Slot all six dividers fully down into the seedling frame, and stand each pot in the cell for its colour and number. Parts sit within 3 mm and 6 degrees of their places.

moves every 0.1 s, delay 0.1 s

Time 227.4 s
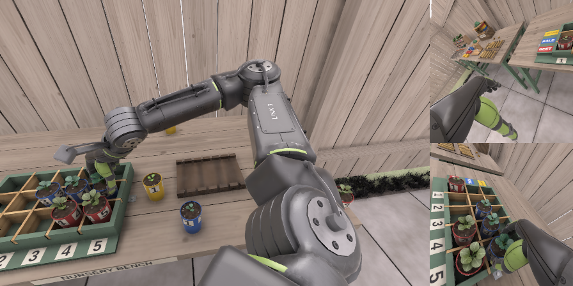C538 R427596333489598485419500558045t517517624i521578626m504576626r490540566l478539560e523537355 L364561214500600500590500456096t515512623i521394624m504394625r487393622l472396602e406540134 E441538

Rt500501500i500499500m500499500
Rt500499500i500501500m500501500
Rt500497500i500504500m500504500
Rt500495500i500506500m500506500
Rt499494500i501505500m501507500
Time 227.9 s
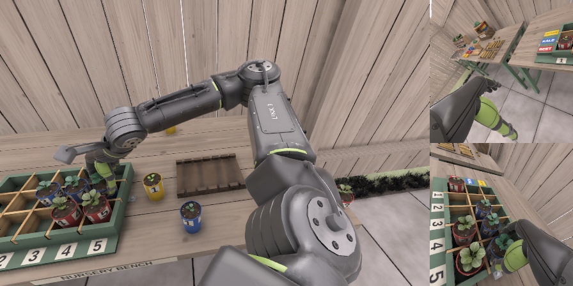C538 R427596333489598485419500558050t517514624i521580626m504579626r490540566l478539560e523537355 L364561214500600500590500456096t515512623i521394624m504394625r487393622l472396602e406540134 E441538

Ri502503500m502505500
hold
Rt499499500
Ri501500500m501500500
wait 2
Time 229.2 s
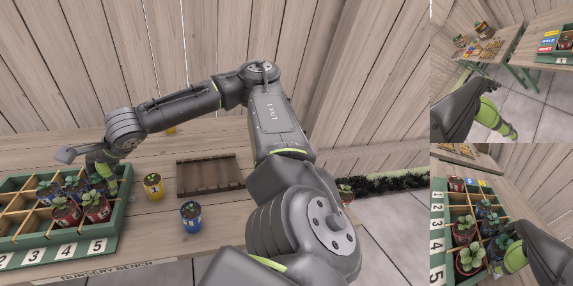C538 R427597333489598485419500558060t515509624i524584626m506585626r490540566l478539560e523537355 L364561214500600500590500456096t515512623i521394624m504394625r487393622l472396602e406540134 E441538

R501480501
R502468504t500497500
R504462510500501500500
R508469525501503499500
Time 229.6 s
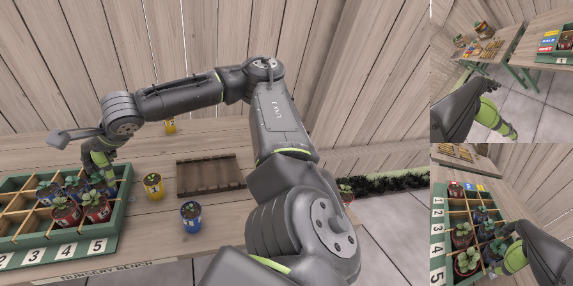C538 R427589334489598485419500558067t515506625i524588626m506588626r490540566l478539560e525535355 L364561214500600500590500456096t515512623i521394624m504394625r487393622l472396602e406540134 E441538

R512481540502505499500e519500499
R514490548502506499500e518503499
R514496551502507498500e515506500
R514499551503507498500e511506500
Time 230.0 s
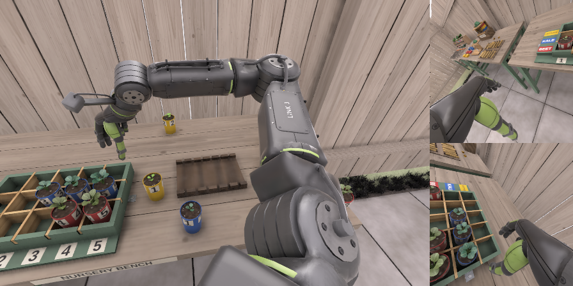C538 R432580349490599487423500563067t515506625i524588626m506588626r490540566l478539560e531534354 L364561214500600500590500456096t515512623i521394624m504394625r487393622l472396602e406540134 E441538

R514500550503507498500e509505500
R514499550503507498500e506504500
R514499551503507497500e503503500
R514499550503507497500e500501500
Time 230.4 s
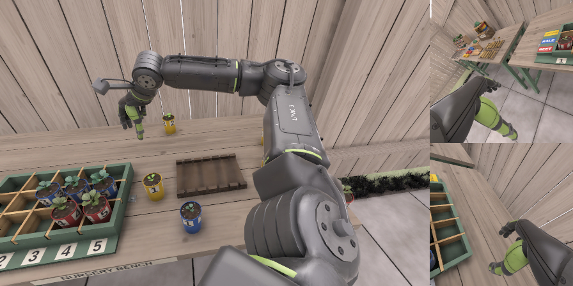C538 R439580375492599492431500572067t515506625i524588626m506588626r490540566l478539560e536537354 L364561214500600500590500456096t515512623i521394624m504394625r487393622l472396602e406540134 E441538

R514499550503508498500
R514498550503508498500
R514498550503507497500
R513498550503507497500
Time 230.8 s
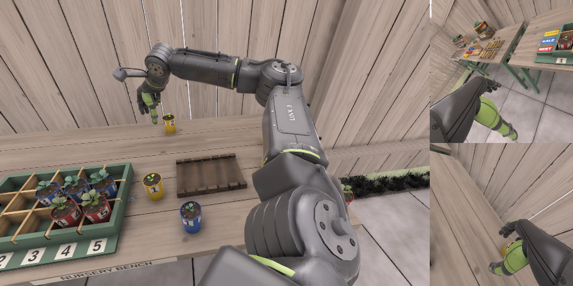C538 R445580397496600496439501579067t515506625i524588626m506588626r490540566l478539560e534537354 L364560214500600500590500456096t515512623i521394624m504394625r487393622l472396602e406540134 E441538

R513499549502507498500e485497501
R512500545502506498500e484497500
R511502538502504498500e483500501
R507507526502502499500e488503501
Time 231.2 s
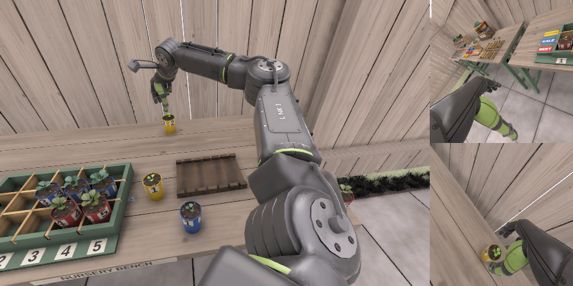C538 R451581418500600499447501585067t515506625i524588626m506588626r490540566l478539560e528537355 L364560214500600500590500456096t515512623i521394624m504394625r487393622l472396602e406539134 E441538

R504509514
R502506505
hold
hold
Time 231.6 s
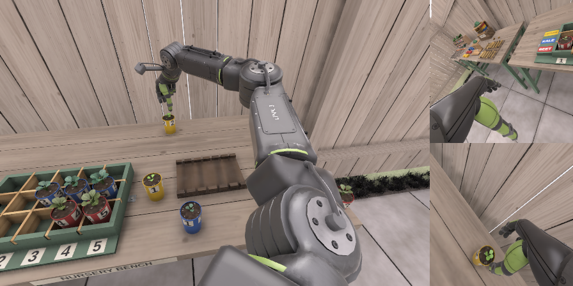C538 R452584423500600500447500585067t515506625i524588626m506588626r490540566l478539560e524538355 L364560214500600500590500456096t515512623i521394624m504394625r487393622l472396602e406540134 E441538

hold
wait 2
R500498498
hold
hold
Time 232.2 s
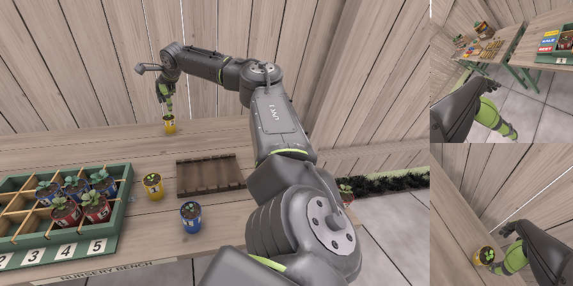C538 R452584423500600500447500585067t515506625i524588626m506588626r490540566l478539560e525538355 L364560214500600500590500456096t515512623i521394624m504394625r487393622l472396602e406540134 E441538

hold
R503501494
R504505489500501501500
R504516490
R502525495
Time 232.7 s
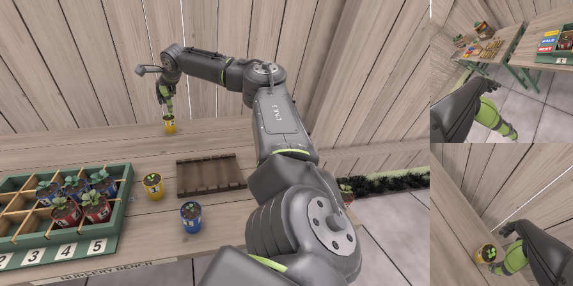C538 R453585421500600500448500585067t515506625i524588626m506588626r490540566l478539560e527539355 L364561214500600500590500456096t515512623i521394624m504394625r487393622l472396602e406540134 E441538

R501527498
R500523499
R500516499
R500510499
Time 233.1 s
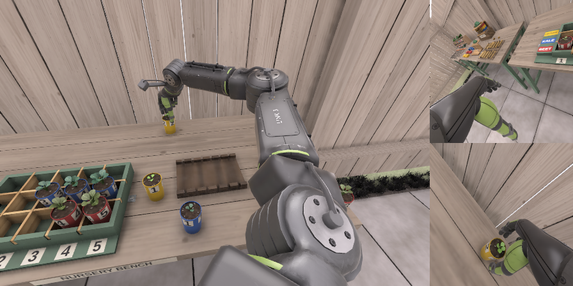C538 R453596420500600500448500586067t515506625i524588626m506588626r490540566l478539560e529542356 L364561214500600500590500456096t515512623i521394624m504394625r487393622l472396602e406540134 E441538

hold
R501500499
hold
hold
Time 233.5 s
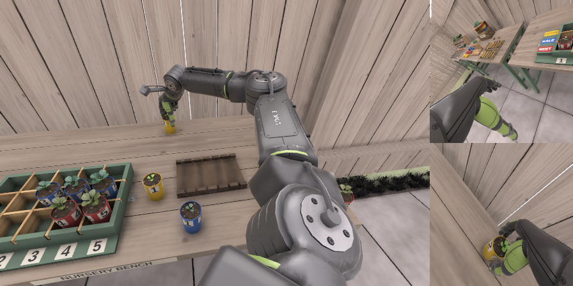C538 R453599420499600500448500586067t515506625i524588626m506588626r490540566l478539560e529543356 L364560214500600500590500456096t515512623i521394624m504394625r487393622l472396602e406540134 E441538

Rt501507500i498495500m498495500
Rt501510500m498496500
Rt501510500i498495500m498496500
Rt501508500i499495500m499496500
Ri500495500
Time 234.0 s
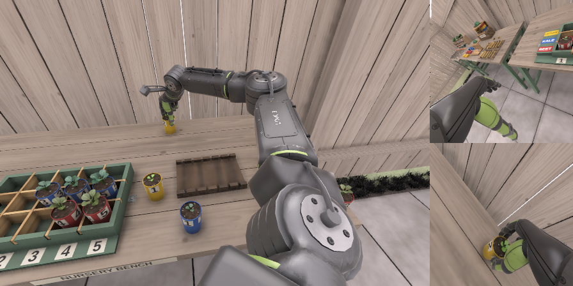C538 R453599420500600500448500586053t516516625i521582626m504584626r490540566l478539560e529543356 L364561214500600500590500456096t515512623i521394624m504394625r487393622l472396602e406540134 E441538

Ri500495500m500496500
Rt500503500i500495500m500496500
hold
Ri500496500m500496500
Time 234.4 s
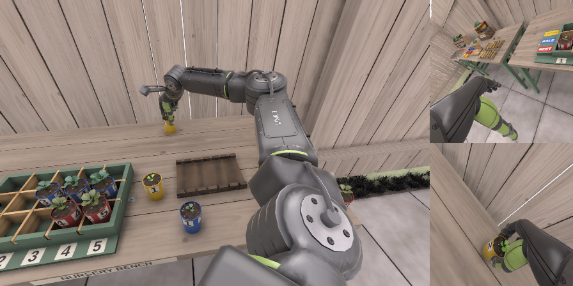C538 R453599420500600500448500586046t516518625i521579626m504579626r490540566l478539560e529543356 L364561214500600500590500456096t515512623i521394624m504394625r487393622l472396602e406540134 E441538

hold
Rm500496500
hold
R501497499
R501489499
R500478499e499491499
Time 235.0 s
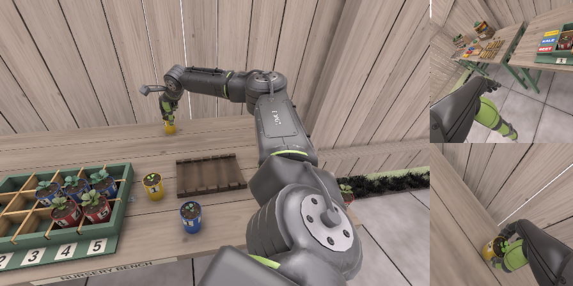C538 R453599420500600500448500586045t517517625i521577626m504576626r490540566l478539560e529543356 L364561214500600500590500456096t515512623i521394624m504394625r487393622l472396602e406540134 E441538

R497464496500499500500e497485498
R493455491
R482461479500497500500
R471474468500496500500
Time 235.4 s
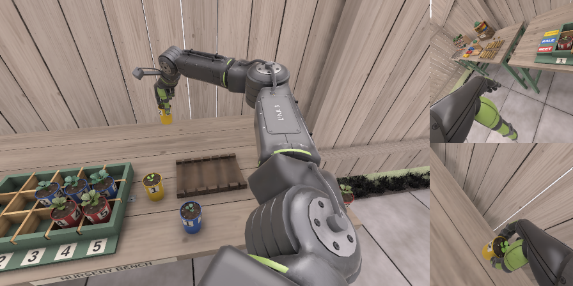C538 R451584417499600500447500585045t517517625i521577626m504576626r490540566l478539560e528538355 L364560214500600500590500456096t515512623i521394624m504394625r487393622l472396602e406540134 E441538

R463487462500494500500
R462495460500494500500e482490498
R462498459500494500500
R462498459500494500500
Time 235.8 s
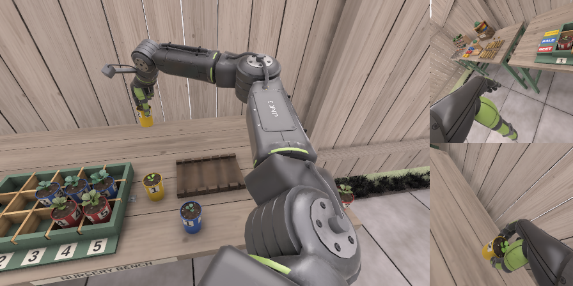C538 R435579401500600500440500580045t517517625i521577626m504576626r490540566l478539560e522534354 L364561214500600500590500456096t515512623i521394624m504394625r487393622l472396602e406540134 E441538

R462499459500494500500
R461499459500494500500e472492494
R461498459500494500500e470491492
R462498460500494500500e469493491
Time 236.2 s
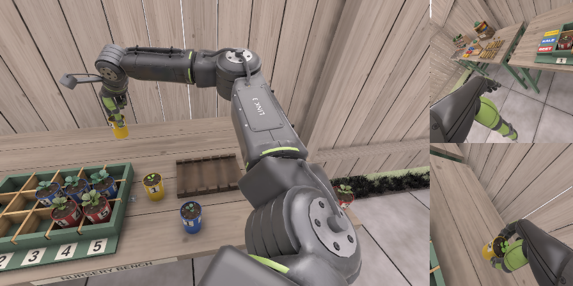C538 R417579384500600500433500574045t517517625i521577626m504576626r490540566l478539560e511531353 L364561214500600500590500456096t515512623i521394624m504394625r487393622l472396602e406540134 E441538

R462498460499494500500e468495489
R462498460500494501500e466496488
R462499459500494501500e466497486
R462498460500494500500e464497483
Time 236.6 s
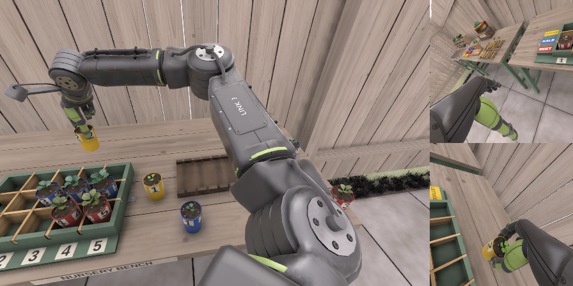C538 R400579367500600500427500568045t517517625i521577626m504576626r490540566l478539560e497528348 L364560214500600500590500456096t515512623i521394624m504394625r487393622l472396602e406540134 E441538

R462498460500493500500e463500481
R463499460500494500500e464501479
R466502463500495501500e467503479
R469505468500496501500e469504478
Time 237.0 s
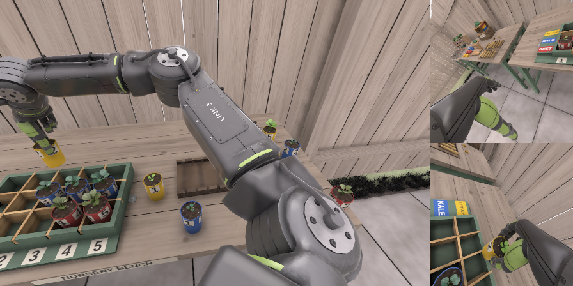C538 R383579350500600500421500561045t517517625i521577626m504576626r490540566l478539560e482528340 L364561214500600500590500456096t515512623i521394624m504394625r487393622l472396602e406540134 E441538

R480510479
R490511489
R498507497
hold
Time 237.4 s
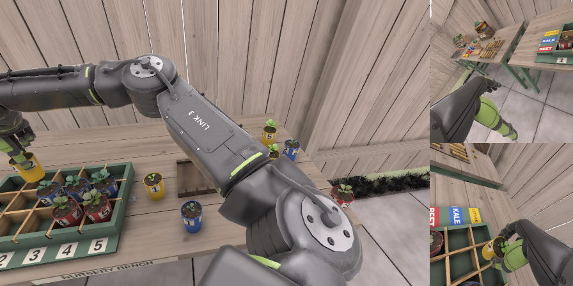C538 R375583342500600500419500559045t517517625i521577626m504576626r490540566l478539560e472530334 L364561214500600500590500456096t515512623i521394624m504394625r487393622l472396602e407540134 E441538

hold
hold
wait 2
R502499501
R502499502
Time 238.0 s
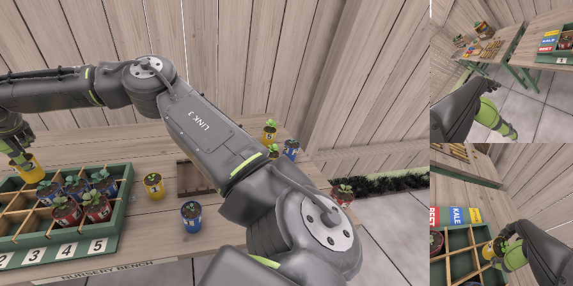C538 R375584341500600500419500559045t517517625i521577626m504576626r490540566l478539560e472530334 L364561214500600500590500456096t515512623i521394624m504394625r487393622l472396602e406540134 E441538

hold
R502498501
hold
hold
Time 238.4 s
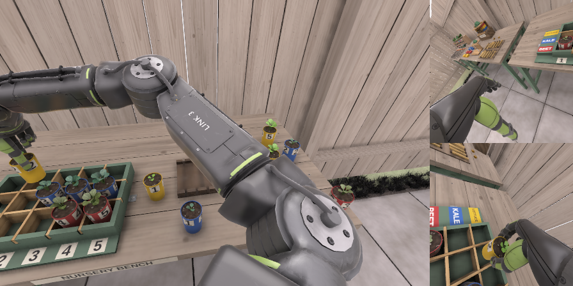C538 R375584342500600500419500559045t517517625i521577626m504576626r490540566l478539560e472530334 L364561214500600500590500456096t515512623i521394624m504394625r487393622l472396602e406540134 E441538

hold
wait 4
R503506499
R504514499
R503521500
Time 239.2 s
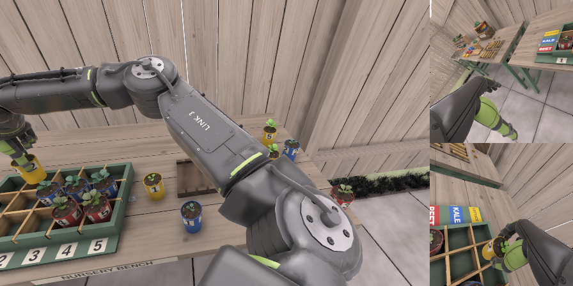C538 R376586342500600500419500559045t517517625i521577626m504576626r490540566l478539560e473531334 L364561214500600500590500456096t515512623i521394624m504394625r487393622l472396602e406540134 E441538

R502524500
R501520500
R501514500
R501508500
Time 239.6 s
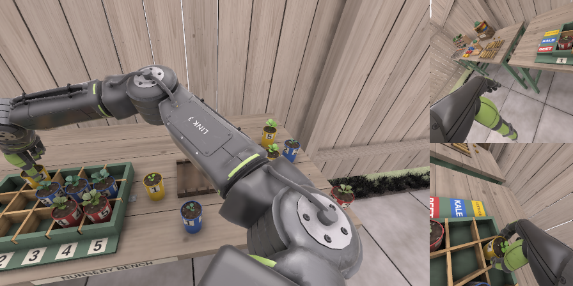C538 R376594342500600500419500559045t517517625i521577626m504576626r490540566l478539560e472535335 L364561214500600500590500456096t515512623i521394624m504394625r487393622l472396602e406540134 E441538

R502505500
R502502500
hold
hold
Rt500502500i500499500m500499500
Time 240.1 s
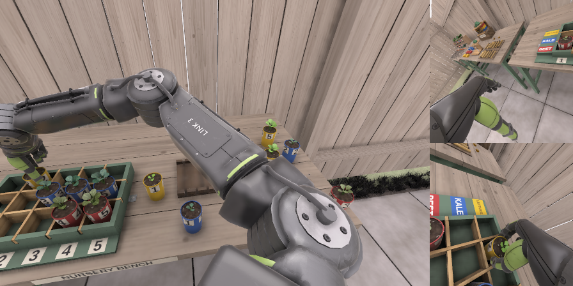C538 R376597342500600500419500559045t517517625i521577626m504576626r490540566l478539560e472536336 L364561214500600500590500456096t515512623i521394624m504394625r487393622l472396602e406540134 E441538

Rt499500500i499500500m500500501
Rt500498500i500502500m500502500
R501500500t500496500i500504500m500504500
Rt500492500i501508500m500509499
Ri501506499m501507499
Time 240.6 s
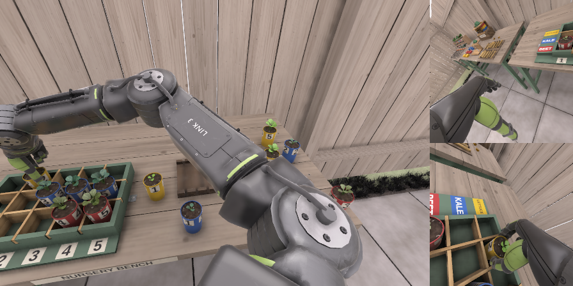C538 R376598342500600500419500559049t516515625i521580626m504578626r490540566l478539560e472537336 L364561214500600500590500456096t515512623i521394624m504394625r487393622l472396602e406540134 E441538

Rt499496499i502503499m502504499
Rt499499499
Ri501499500m501500500
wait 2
R501492500
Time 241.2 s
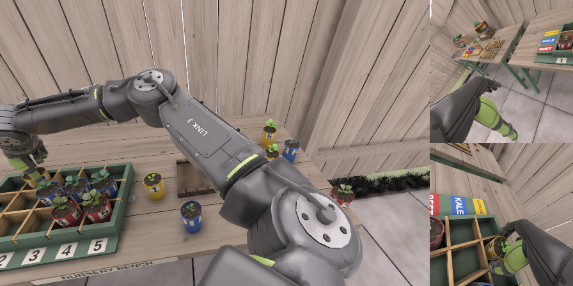C538 R376598342500600500419500559061t515509624i523584625m506585625r490540566l478539560e472537336 L364561214500600500590500456096t515512623i521394624m504394625r487393622l472396602e406540134 E441538

R502484500
R502475500e501487497
R502468501e501483495
R501465500
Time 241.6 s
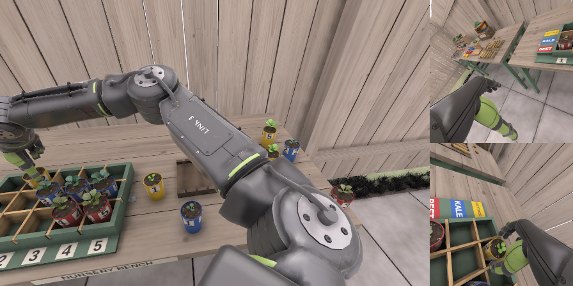C538 R376592341500600500419500559061t515509624i523584625m506585625r490540566l478539560e473534335 L364561214500600500590500456096t515512623i521394624m504394625r487393622l472396602e406540134 E441538

R501467500t500501500
R502475500
R502483500
R502492501
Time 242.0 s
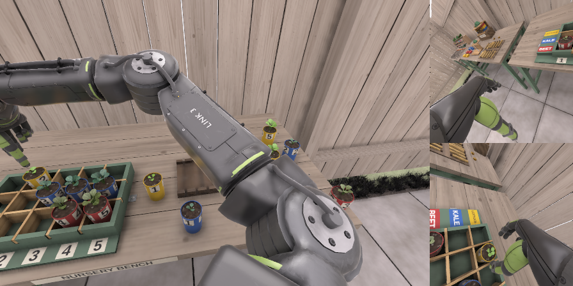C538 R376579342500600500419500559060t515509624i523584625m506585625r490540566l478539560e473528334 L364561214500600500590500456096t515512623i521394624m504394625r487393622l472396602e406540134 E441538

R501496501
hold
hold
B500500499
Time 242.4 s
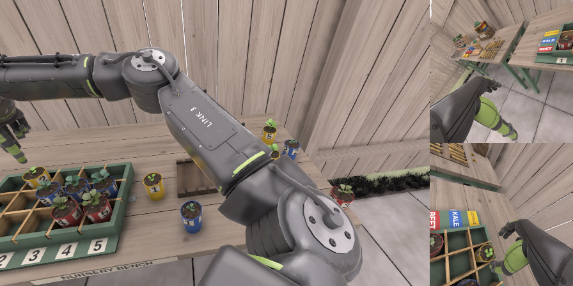C538 R376576342500600500419500559060t515509624i523584625m506585625r490540566l478539560e473527333 L364561214500600500590500456096t515512623i521394624m504394625r487393622l472396602e406540134 E441538

B502503494
B506509483
B510516470
B514522458
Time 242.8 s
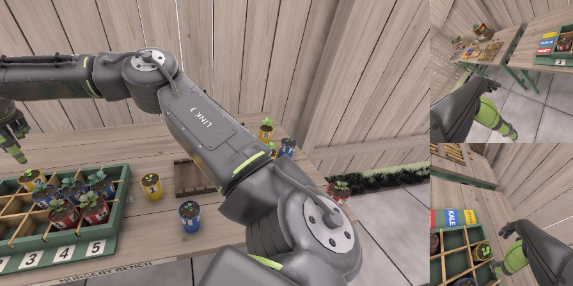C538 R375576342499600500419500559060t515509624i523584625m506585625r490540566l478539560e471527333 L364560214500600500590500456096t515512623i521394624m504394625r487393622l472396602e407540133 E441538

B517527448
B521532439
R501499500 B523535432
B525537427
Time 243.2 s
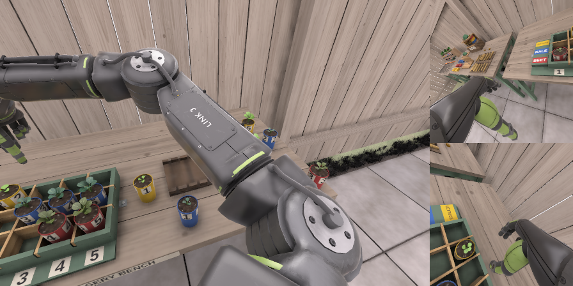C538 R376576342500600500419500559060t515509624i523584625m506585625r490540566l478539560e472528333 L364560214500600500590500456096t515512623i521394624m504394625r487393622l472396602e410540133 E441538

B526538424
B527538423
B526538425
B525536429
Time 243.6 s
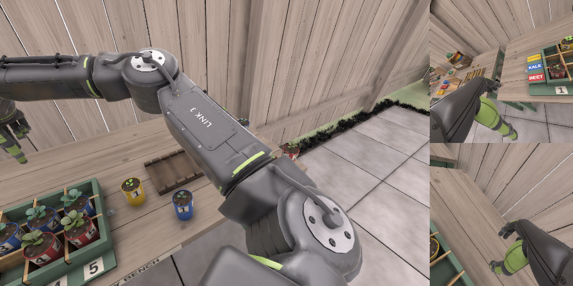C538 R376577342500600500419500559060t515509624i523584625m506585625r490540566l478539560e472528334 L364561214500600500590500456096t515512623i521394624m504394625r487393622l472396602e411540133 E441538

B522533434
B520529441
B516525451
B513520462
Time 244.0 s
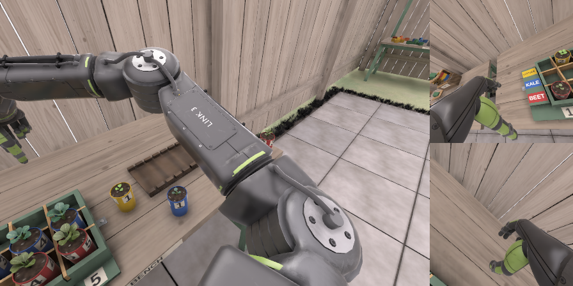C538 R376577342500600500419500559060t515509624i523584625m506585625r490540566l478539560e474527334 L365561214500600500590500456096t515512623i521394624m504394625r487393622l472396602e407539135 E441538

B508514473
B504507486
hold
hold
